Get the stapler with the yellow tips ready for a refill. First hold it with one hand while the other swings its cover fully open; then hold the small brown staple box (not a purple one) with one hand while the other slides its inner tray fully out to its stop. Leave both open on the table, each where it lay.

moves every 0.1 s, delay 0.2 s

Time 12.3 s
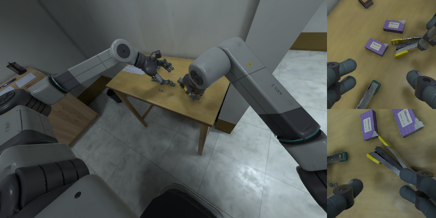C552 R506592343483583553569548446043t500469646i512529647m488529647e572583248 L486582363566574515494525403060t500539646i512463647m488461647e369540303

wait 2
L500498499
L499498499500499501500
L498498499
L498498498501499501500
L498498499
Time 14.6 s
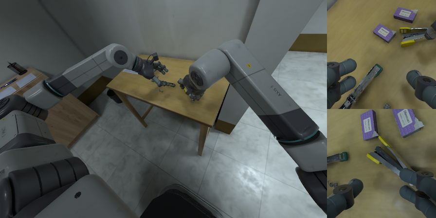C552 R506593344483583553569548446043t500469646i512529647m488529647e572584248 L480583364558577527511525404060t500539646i512463647m488461647e366542299

L501498497500497499500e502503503
L502498496500497499500e502504502
L502499496500497500500e502503503
L503497497500497500500e503496503
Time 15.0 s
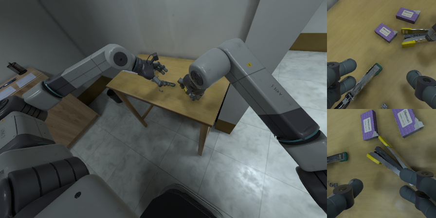C552 R506592343483583553569548446043t500469646i512529647m488529647e572583248 L480582362558576529516524404060t500539646i512463647m488461647e365542298

L504497496500497499500e503494503
L504497495500498499500e503495504
L504500495500498500500e503497504
L505499497500498499500e504497505
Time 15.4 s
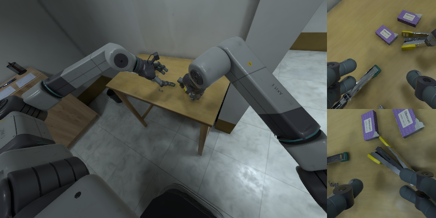C552 R506592344483583553569548446043t500469646i512529647m488529647e572583248 L482582362557576531520524405060t500539646i512463647m488461647e365542299

L505497497e504497505
L505497496500499499500e504496505
R500498498 L505497496501498500500e504496505
L505497496501498500500e503496505
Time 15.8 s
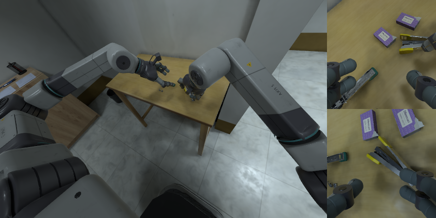C552 R506592344483583553569548446043t500469646i512529647m488529647e572583248 L484583361557575532522524405060t500539646i512463647m488461647e366541299

L504498496e503496505
L504497497e503496505
L504497497501499499500e503496505
L504498497e503496504
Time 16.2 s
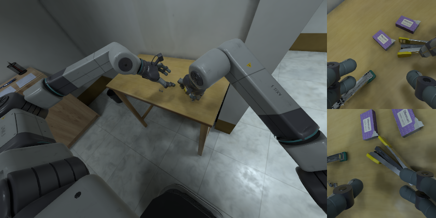C552 R506593344483583553569548446043t500469646i512529647m488529647e572583248 L486582360557575534524524406060t500539646i512463647m488461647e367540301

L503497497e503496505
Le504495505
L502498498e503496504
L502498498500499500500e503495504
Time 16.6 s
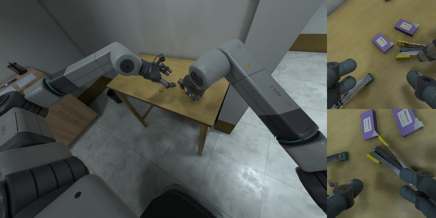C552 R506593344483583553569548446043t500469646i512529647m488529647e572584248 L487582359557574535525525406060t500539646i512463647m488461647e367540302

Le502496504
Re499500502 Le503528504
Le502510504
L499499499e501508503
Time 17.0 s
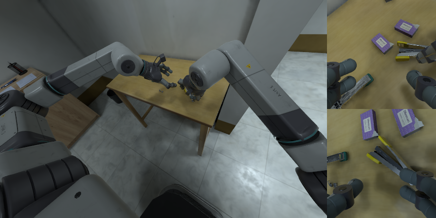C552 R506593344483583553569548446043t500469646i512529647m488529647e572584248 L488583359557574535526525407060t500539646i512463647m488461647e368539302

Le501505502
hold
hold
R502498501498496499500 L498498500
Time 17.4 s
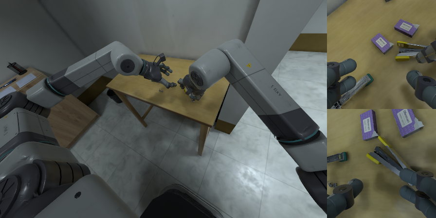C552 R506593344483583553569548446043t500469646i512529647m488529647e572583248 L487582359557575535526525407060t500539646i512463647m488461647e368541302

R504497504497491499500 L495498501
R505496506496487499500 L493498501
R506496507495485498500 L493499501
R507495508494484498500 L494498501
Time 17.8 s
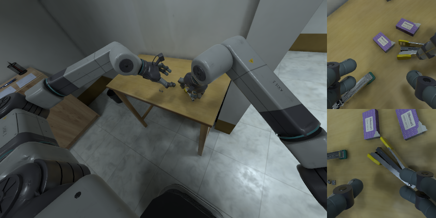C552 R507592346478586547576545453043t500469646i512529647m488529647e572581250 L485582360557574536526525407060t500539646i512463647m488461647e366541300

R508496508494483498500 L494498501
R507496508494483498500 L493498501
R507496508494483498500 L493498500
R507495508494483498500 L494498500
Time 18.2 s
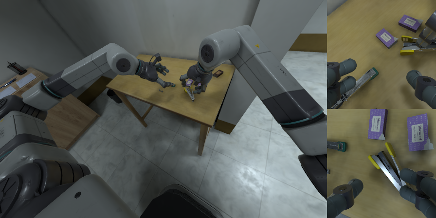C552 R510591349471590532587539470043t500469646i512529647m488529647e570573254 L483582361557574535526525407060t500539646i512463647m488461647e365541298

R507496508494484498500 L494499501
R506496508494483498500 L493498501
R506496507495484498500 L493498501
R505496506496486499500 L494498501
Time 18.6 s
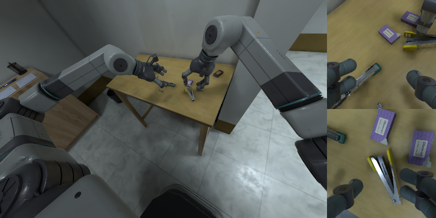C552 R513591353468593515594534490043t500469646i512529647m488529647e564562259 L480582362557574535526525407060t500539646i512463647m488461647e363542296

R504497504496490499500 L495498501e500504500
R503497501498495499500 L497498500
hold
hold
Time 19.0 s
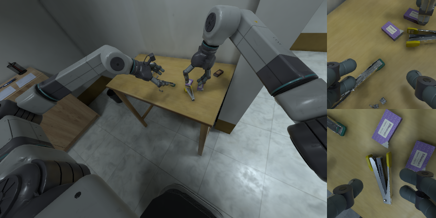C552 R514589355467594504595533503043t500469646i512529647m488529647e557553263 L477581362557575535526525407060t500539646i512463647m488461647e362542294

R500498497
hold
hold
hold
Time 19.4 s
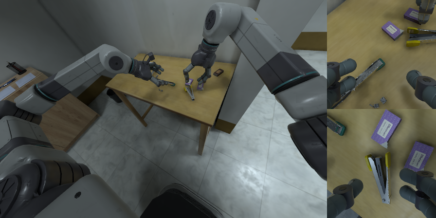C552 R514589355468594504595532503043t500469646i512529647m488529647e558553263 L477581362557574536526525407060t500539646i512463647m488461647e362542294

R501499497
L500498498
hold
hold
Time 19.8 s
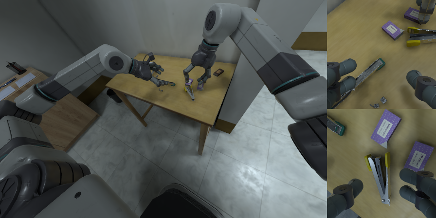C552 R514589355468595504595532503043t500469646i512529647m488529647e558553263 L477581362557574536526525407060t500539646i512463647m488461647e362542294

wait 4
Le502503504
hold
hold
Le503500503
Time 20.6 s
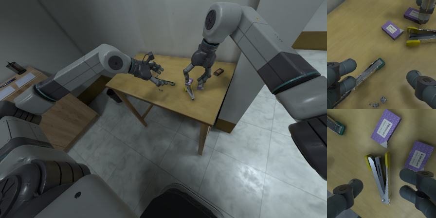C553 R514588354468595504595532503043t500469646i512529647m488529647e558553262 L476580361556575535526525407060t500539646i512463647m488461647e362541293

Re494493500 Le502506504
hold
hold
Le503508504
